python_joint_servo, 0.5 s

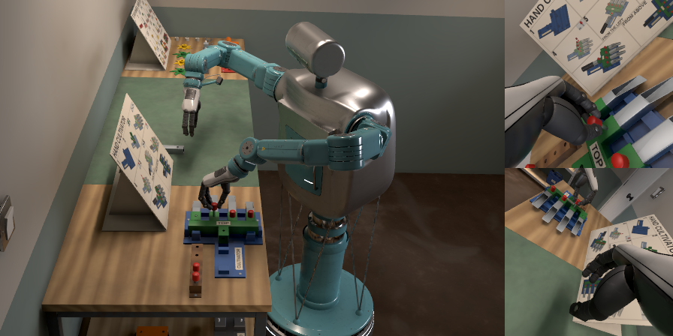R joints 110 91 -84 131 102 -64 -4, 405 -301 145, 0 0 -100, 71 70 0, 47, tips 15 15 125, 24 78 126, 6 78 126. L joints 125 34 -117 112 68 -45 60, 539 74 92, 3 -2 -100, -85 52 -3, 9, tips 15 -33 124, 25 -55 126, 6 -58 125. Torso joints 220. Base. Camera 1357 1408 1137, -50 -70 -50, -83 56 5
right.servo_j([1.921, 1.586, -1.469, 2.286, 1.774, -1.110, -0.073])
right.gripper.move(0.047)
right.move_thumb(0.015, 0.015, 0.125)
right.move_index(0.024, 0.078, 0.126)
right.move_middle(0.006, 0.078, 0.126)
left.servo_j([2.180, 0.592, -2.042, 1.959, 1.188, -0.783, 1.046])
left.gripper.move(0.009)
left.move_thumb(0.015, -0.033, 0.124)
left.move_index(0.025, -0.055, 0.126)
left.move_middle(0.006, -0.058, 0.125)
torso.move(0.220)
base.move(0.000, 0.000, 0.000)

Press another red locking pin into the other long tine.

right.servo_j([1.921, 1.582, -1.469, 2.283, 1.774, -1.111, -0.073])
right.move_thumb(0.015, 0.016, 0.125)
left.servo_j([2.130, 0.580, -2.073, 1.954, 1.097, -0.755, 1.101])
left.gripper.move(0.000)
left.move_thumb(0.019, -0.061, 0.112)
left.move_index(0.020, -0.039, 0.119)
left.move_middle(0.006, -0.044, 0.118)
